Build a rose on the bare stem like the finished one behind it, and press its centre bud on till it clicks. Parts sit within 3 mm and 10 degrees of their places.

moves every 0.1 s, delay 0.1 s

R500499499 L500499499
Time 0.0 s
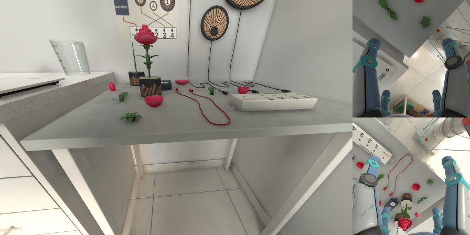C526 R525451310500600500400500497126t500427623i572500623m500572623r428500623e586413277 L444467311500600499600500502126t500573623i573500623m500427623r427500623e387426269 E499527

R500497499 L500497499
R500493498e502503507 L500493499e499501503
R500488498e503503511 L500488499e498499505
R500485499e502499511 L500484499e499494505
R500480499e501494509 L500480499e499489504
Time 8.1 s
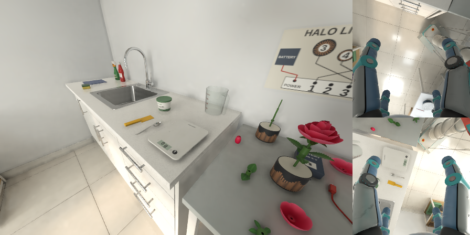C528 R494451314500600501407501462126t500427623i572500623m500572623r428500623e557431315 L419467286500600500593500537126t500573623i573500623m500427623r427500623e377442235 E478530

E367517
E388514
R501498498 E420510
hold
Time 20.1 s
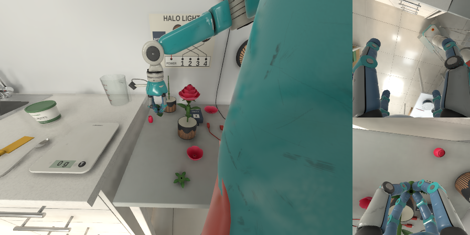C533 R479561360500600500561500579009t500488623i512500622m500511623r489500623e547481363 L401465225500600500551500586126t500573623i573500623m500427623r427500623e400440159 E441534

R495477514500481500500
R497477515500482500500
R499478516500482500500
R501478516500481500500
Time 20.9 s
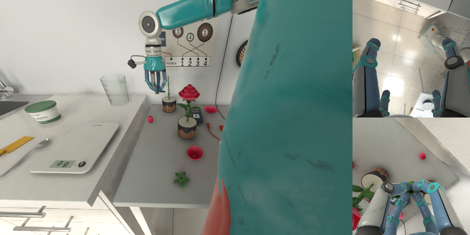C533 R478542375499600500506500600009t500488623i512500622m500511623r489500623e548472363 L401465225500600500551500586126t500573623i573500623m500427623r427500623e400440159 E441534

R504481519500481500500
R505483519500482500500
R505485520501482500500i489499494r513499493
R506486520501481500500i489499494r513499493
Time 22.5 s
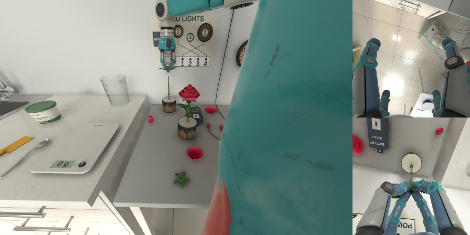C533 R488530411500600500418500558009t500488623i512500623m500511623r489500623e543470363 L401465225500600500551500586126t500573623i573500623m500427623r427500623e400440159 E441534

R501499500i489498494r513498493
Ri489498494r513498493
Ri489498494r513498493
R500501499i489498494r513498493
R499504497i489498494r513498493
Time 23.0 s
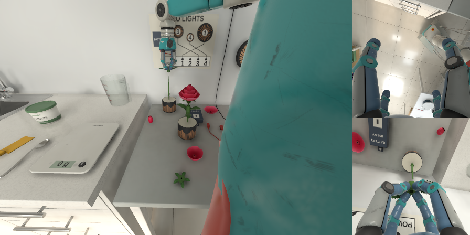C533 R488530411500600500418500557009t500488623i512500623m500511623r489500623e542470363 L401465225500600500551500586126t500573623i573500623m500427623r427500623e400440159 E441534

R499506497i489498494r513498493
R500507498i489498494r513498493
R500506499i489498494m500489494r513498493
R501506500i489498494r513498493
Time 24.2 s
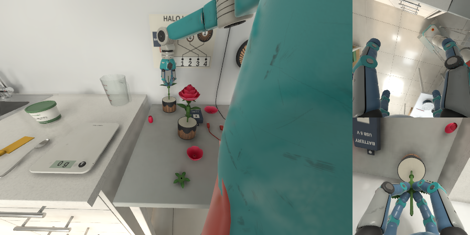C533 R487553411500600500418500557009t500488623i512500623m500511623r489500623e539482363 L401465225500600500551500586126t500573623i573500623m500427623r427500623e400440159 E441534

R501512500i489497494r513497493
Ri489497494r513497493
Ri489497494r513497493
R501499499i489497494r513497493
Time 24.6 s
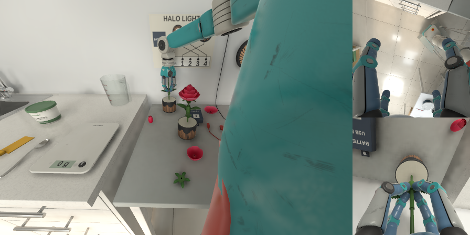C533 R487559411500600500418500557009t500489622i512500623m500512623r489500623e537485362 L401465225500600500551500586126t500573623i573500623m500427623r427500623e400440159 E441534

Ri489497494r513497493
R501499500500500499500t500504498i494499497m500494497r507499497
Rt500499500i499500500m500499500r501500500
Rt500498500i501500500m500501500r498500500
Rt500497500i503500500m500503500r497500500
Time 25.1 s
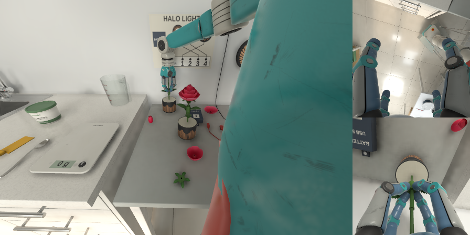C533 R487560411500600500418500557011t500488623i513500623m500512623r488500623e537485362 L401465225500600500551500586126t500573623i573500623m500427623r427500623e400440159 E441534

Rt500497499i504500499m500504499r496500499
Rt500496500i504500500m500504500r496500500
Ri503500500m500504500r496500500
Rr497500500
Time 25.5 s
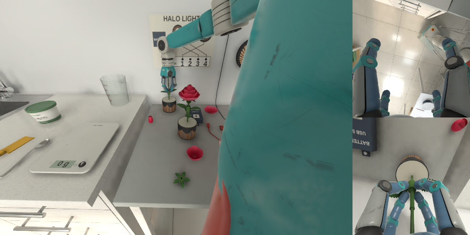C533 R488560411500600500418500557018t500484622i516500623m500516623r485500623e537485362 L401465225500600500551500586126t500573623i573500623m500427623r427500623e400440159 E441534

R500493499
R500484499i501500500
R500470500t500499500r499500500
R500456500e509475503
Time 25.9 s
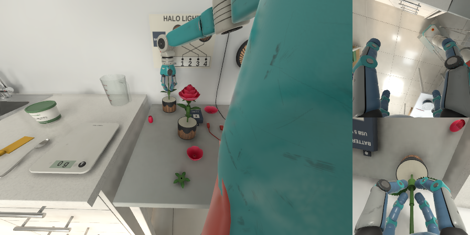C533 R488557410501600500418500557022t500482623i518500623m500518623r482500623e538484362 L401465225501600500551500586126t500573623i573500623m500427623r427500623e400440159 E441534

R503449497500499500500
R510451493500496500500
R520467486500492500500
R534492478500487500500
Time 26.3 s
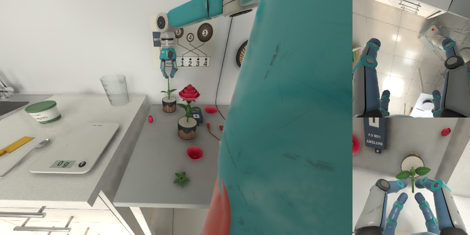C533 R489538409501600500416500555023t500481623i518500623m500518623r482500623e544473363 L401465225501600500551500586126t500573623i573500623m500427623r427500623e400440159 E441534

R542511472499484500500
R543516471499484500500
R543517471499484500500
R543517470499483500500
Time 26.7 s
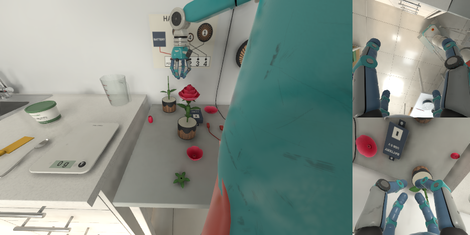C533 R505539399501600501407500536023t500481623i518500623m500518623r482500623e563465361 L401465225501600500551500586126t500573623i573500623m500427623r427500623e400440159 E441534

R544517471500483500500
R544517471500484500500
R543516471499484500500
R543517471499483500500
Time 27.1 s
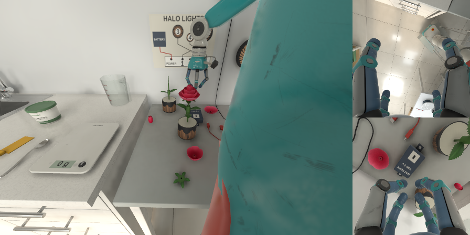C533 R524547386501600501401500512023t500481623i518500623m500518623r482500623e576455354 L401465225501600500551500586126t500573623i573500623m500427623r427500623e400440159 E441534

R543517471500483500500
R543517471500484500500
R543517471499484500500
R543517471499483500500
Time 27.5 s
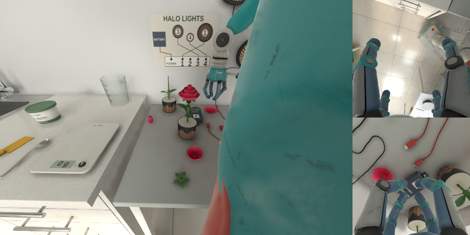C533 R542555374500600501401500487023t500481623i518500623m500518623r482500623e582446349 L401465225501600500551500586126t500573623i573500623m500427623r427500623e400440159 E441534

R543517471500483500500
R544517471500484499500
R543517471500484499500
R542516472500484500500
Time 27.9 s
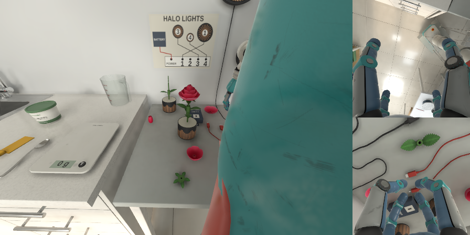C533 R561563362501600500407501463023t500481623i518500623m500518623r482500623e583443347 L401465225500600500551500586126t500573623i573500623m500427623r427500623e400440159 E441534

R534517475499487500500
R522517483499491500500
R511513492
R504506498500498500500
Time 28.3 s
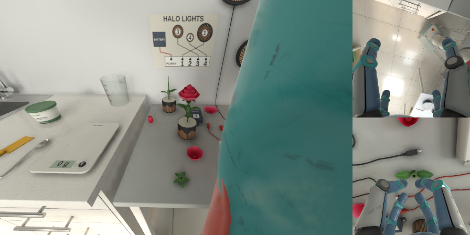C533 R575571352500600500416500446023t500481623i518500623m500518623r482500623e584446347 L401465225500600500551500586126t500573623i573500623m500427623r427500623e400440159 E441534

hold
hold
hold
hold
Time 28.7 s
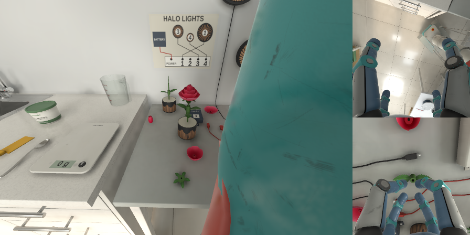C533 R576573351500600500417500445023t500481623i518500623m500518623r482500623e584448348 L401465225500600500551500586126t500573623i573500623m500427623r427500623e400440159 E441534

hold
hold
R500499501
hold
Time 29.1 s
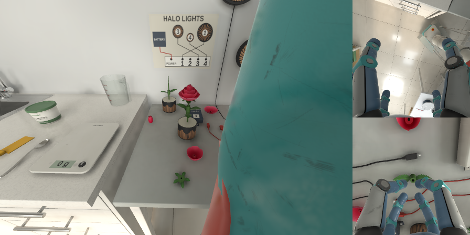C533 R576573351500600500417500445023t500481623i518500623m500518623r482500623e584448348 L401465225500600500551500586126t500573623i573500623m500427623r427500623e400440159 E441534

R501499500
hold
R500500499
R497508498
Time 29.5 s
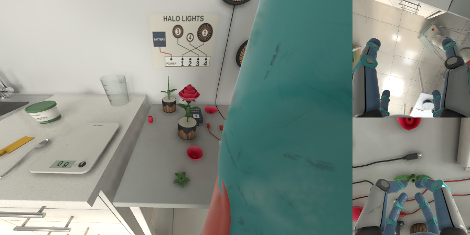C533 R576573352500600500417500445023t500481623i518500623m500518623r482500623e584448348 L401465225500600500551500586126t500573623i573500623m500427623r427500623e400440159 E441534

R494517497500499500500
R495523498
R498525498
R499521498
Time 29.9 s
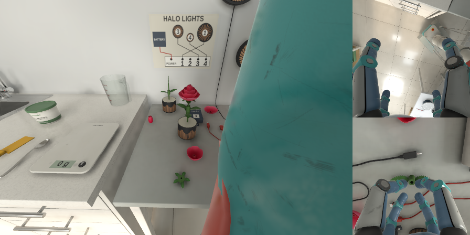C533 R574580351500600500417500444023t500481623i518500623m500518623r482500623e584454350 L401465225500600500551500586126t500573623i573500623m500427623r427500623e400440159 E441534

R500515499
R500507500e497509503
R501502500e497504502
R500499500
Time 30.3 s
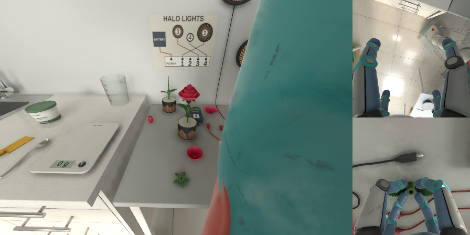C533 R574587351500600500417500444023t500481623i518500623m500518623r482500623e583462352 L401465225500600500551500586126t500573623i573500623m500427623r427500623e400440159 E441534

Rm500501501r499500501
Rt500503501i497500501m500497501r503500501
Rt500504500i496500500m500496500r504500500
Rt500505500i495500500m500495500r505500500
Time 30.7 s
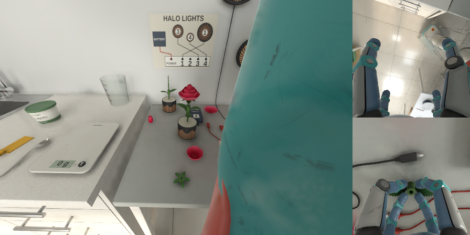C533 R574587351500600500417500444022t500482623i518500623m500517623r482500623e584461352 L401465225500600500551500586126t500573623i573500623m500427623r427500623e400440159 E441534

Rt500505500i494500500m500494500r505500500
Rt500505500i495500500m500495500r505500500
Rt500505500i495500500m500497500r505500500
Rt500502499i496500498m500495498r504500498
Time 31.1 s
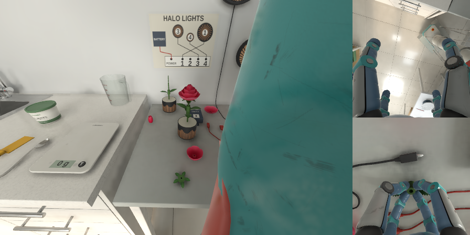C533 R574587351500600500417500444012t500487624i513500624m500513624r487500624e584462352 L401465225500600500551500586126t500573623i573500623m500427623r427500623e400440159 E441534

Rt500506496i491500494m500490494r509500494
Rt500509494i486500491m500485491r514500491
Ri487500492
R500497500m500487493r512500493
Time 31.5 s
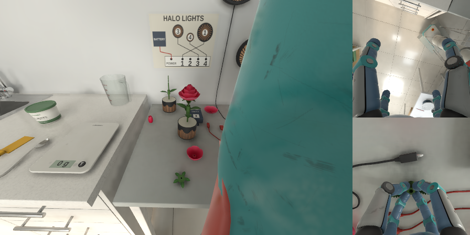C533 R574587351500600500417500444009t500488623i511500622m500511623r488500622e584462352 L401465225500600500551500586126t500573623i573500623m500427623r427500623e400440159 E441534

R501489500i488500494
R500478501r512500494
R494465505
R486458511500499501500
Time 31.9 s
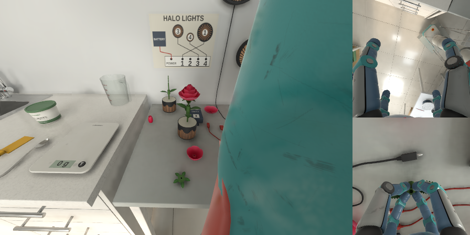C533 R574580351501600500417500444009t500488623i512500623m500511623r488500622e584453350 L401465225500600500551500586126t500573623i573500623m500427623r427500623e400440159 E441534

R475463518
R465471524500498500500
R459475527500498500500
R458476529500498500500
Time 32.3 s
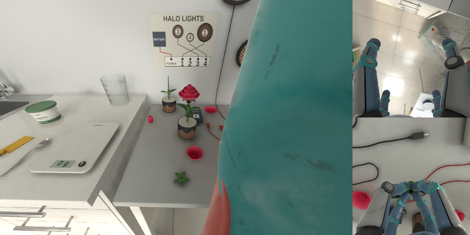C533 R564567358500600500418500443009t500488623i512500623m500511623r488500623e584445347 L401465225500600500551500586126t500573623i573500623m500427623r427500623e400440159 E441534

R459476528500498500500
R459476527500498500500
R459476528500498501500
R459476528500498501500
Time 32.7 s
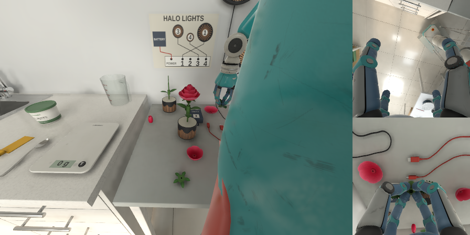C533 R544555371500600500420500440009t500488623i511500623m500511623r488500623e582446349 L401465225500600500551500586126t500573623i573500623m500427623r427500623e400440159 E441534

R460476528500497500500
R460476528
R460476528500498500500
R459477527500498500500
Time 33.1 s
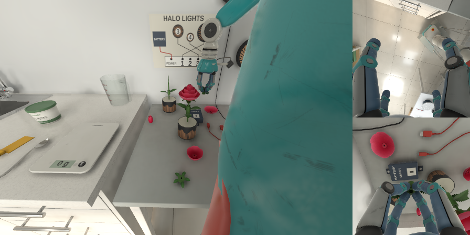C533 R528547382500600500422500437009t500488623i511500623m500511623r488500623e579451352 L401465225500600500551500586126t500573623i573500623m500427623r427500623e400440159 E441534

R459477528500498500500
R460477528501498500500e470516515
R459478528501498500500
R458481528501498500500
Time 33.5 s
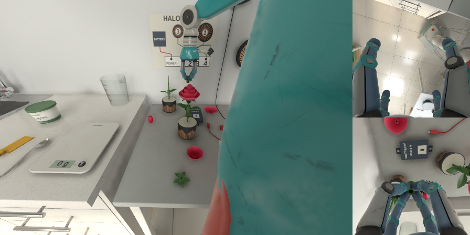C533 R510537394500600499424500435009t500488623i511500623m500511623r488500623e568459358 L401465225500600500551500586126t500573623i573500623m500427623r427500623e400440159 E441534

R458487528500498500500
R460490528500498500500
R468494522501498500500
R478497515
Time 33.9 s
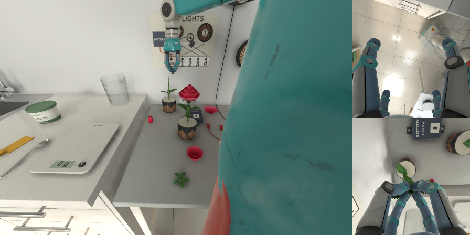C533 R492531406500600499427499432009t500488623i511500623m500511623r488500623e549467363 L401465225500600500551500586126t500573623i573500623m500427623r427500623e400440159 E441534

R489498508
hold
hold
hold
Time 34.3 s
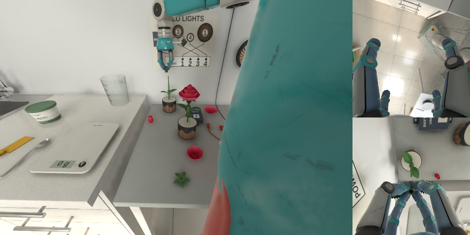C533 R485530410500600500427500431009t500488623i511500623m500511623r488500623e540470363 L401465225500600500551500586126t500573623i573500623m500427623r427500623e400440159 E441534

hold
hold
hold
R502498499
hold
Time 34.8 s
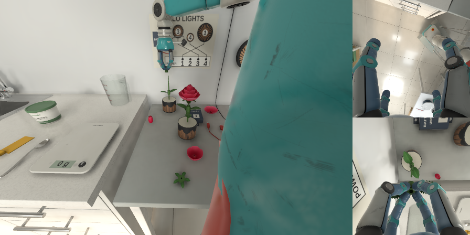C533 R485530410500600500427500431009t500488623i511500623m500511623r488500623e540470363 L401465225500600500551500586126t500573623i573500623m500427623r427500623e400440159 E441534

hold
hold
R502501499499498500500
R504503499499496500500
R506504499500495500500
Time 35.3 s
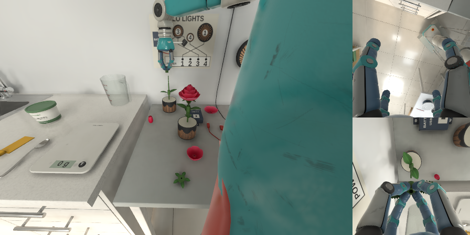C533 R486531410500600499429500430009t500488623i511500623m500511623r488500623e541470363 L401465225500600500551500586126t500573623i573500623m500427623r427500623e400440159 E441534

R506503500500495500500
R504504499
R501506499
R500507499
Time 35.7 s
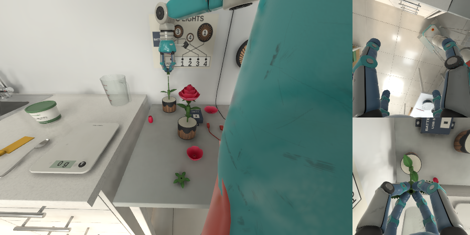C533 R488533410500600499432500426009t500488623i511500623m500511623r488500623e542471363 L401465225500600500551500586126t500573623i573500623m500427623r427500623e400440159 E441534

R501507499
R502510500
R501515500
R501521499
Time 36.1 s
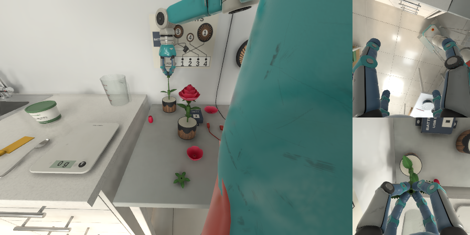C533 R488538410500600499432500426009t500488623i511500623m500511623r488500623e542473363 L401465225500600500551500586126t500573623i573500623m500427623r427500623e400440159 E441534

R501526499
R501527499
R501524499
R501526499
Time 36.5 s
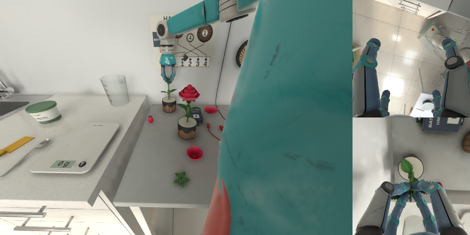C533 R487547410499600500432500427009t500488622i512500623m500511623r489500622e540477364 L401465225500600500551500586126t500573623i573500623m500427623r427500623e400440160 E441534

R500517502
R501506499
hold
hold
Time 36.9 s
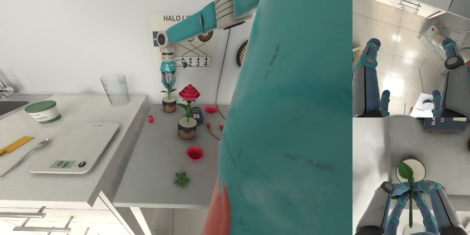C533 R488554410500600499432500426009t500488622i511500623m500511623r488500623e539482362 L401465225501600500551500586126t500573623i573500623m500427623r427500623e400440159 E441534

Rr513500493
Rt500506497i491500495m500490495r510500495
Rt500502499i497500498m500497498r503500498
Rt500499500i501500500m500501500r499500500
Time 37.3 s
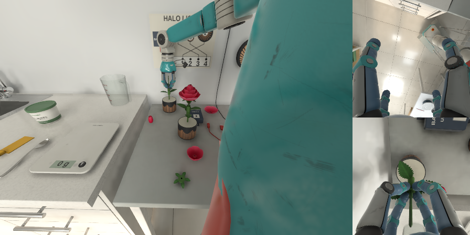C533 R488554410500600499432500426010t500488623i512500623m500511623r488500623e539481362 L401465225501600500551500586126t500573623i573500623m500427623r427500623e400440159 E441534

Rt500498500i502500500m500502500r498500500
Rt500497500i503500500m500503500r497500500
Rt500496500i505500500m500504500r496500500
hold
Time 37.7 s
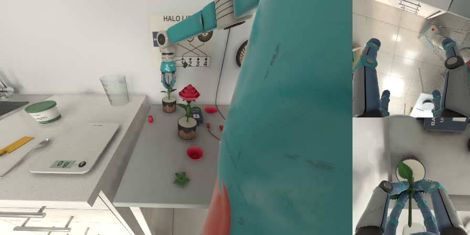C533 R488554410500600499432500426015t500485623i514500623m500514623r485500623e539481362 L401465225500600500551500586126t500573623i573500623m500427623r427500623e400440159 E441534

Rm500504500
Rt500499500i502500500r498500500
Rt500499500
R500497500i501500500
R500491500e501492500
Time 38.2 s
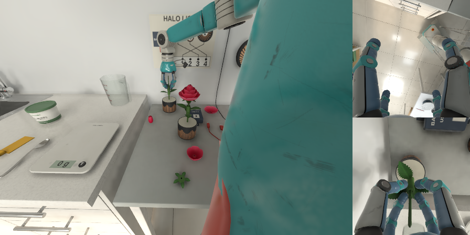C533 R488554410500600499432500426022t500482623i518500623m500518623r482500623e539481362 L401465225500600500551500586126t500573623i573500623m500427623r427500623e400440159 E441534

R500483499
R501471500
R501462499
R499457495500499501500
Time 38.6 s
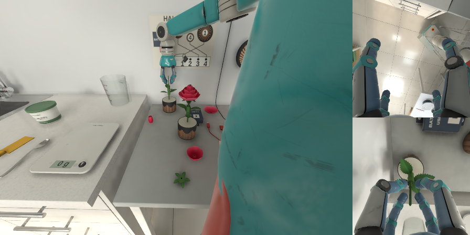C533 R488543410500600500432500426023t500482623i518500623m500518623r482500623e541475363 L401465225500600500551500586126t500573623i573500623m500427623r427500623e400440159 E441534

R497459488
R495471477500497500500
R493485469500496500500
R494494471500496500500
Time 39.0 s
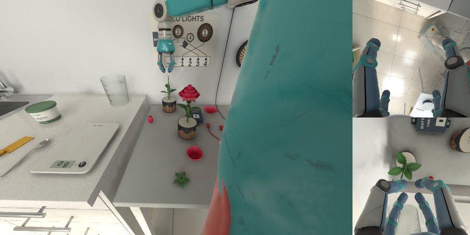C533 R486531403500600500435500424023t500482623i518500623m500518623r482500623e545469363 L401465225500600500551500586126t500573623i573500623m500427623r427500623e400440159 E441534

R495497479
R498498489499499500500
hold
hold
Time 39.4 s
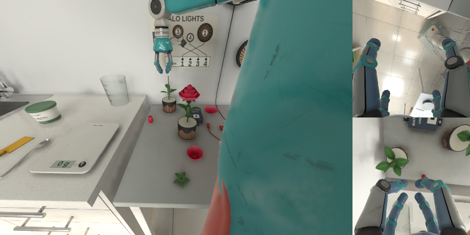C533 R484531395500600500437500422023t500482623i518500623m500518623r482500623e548467363 L401465225501600500551500586126t500573623i573500623m500427623r427500623e400440159 E441534

R500499500
Rt500499500i501500501m500501500r499500500
Rt500492503i511500503m500508503r489500503
Rt500474506i535500505m500526506r465500505
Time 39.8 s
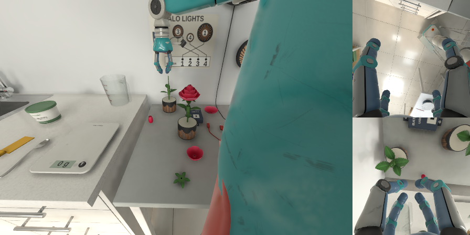C533 R484531396500600499437499422026t500480623i520500624m500520623r480500623e548467363 L401465225500600500551500586126t500573623i573500623m500427623r427500623e400440159 E441534

Rt500458503i555500498m500543503r445500498
Rt500457498i561500487m500546497r439500487
Rt500470495m500533494
Rt500484495i523500489r477500489
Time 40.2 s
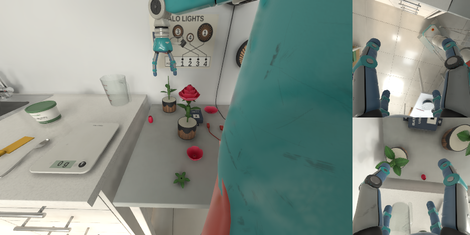C533 R484531396500600499437499422118t500434625i581500619m500565626r419500619e548467363 L401465225500600500551500586126t500573623i573500623m500427623r427500623e400440159 E441534

Ri512500492r489500493
Rt500497499i508500494m500503499r491500493
Rt500499500i507500494
R500499495500499500500t500509500i505500496m500492500
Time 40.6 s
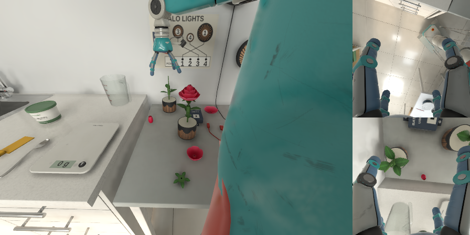C533 R484531396500600499437499422126t500427623i593500611m500573623r406500610e548467363 L401465225500600500551500586126t500573623i573500623m500427623r427500623e400440159 E441534

R498498485500498500500t500513500m500488500
R494498473501497500500t500512500m500488500
R491497459500495500500t500509500m500489500e505493499
R489497450500494500500t500507500m500489500e503492499
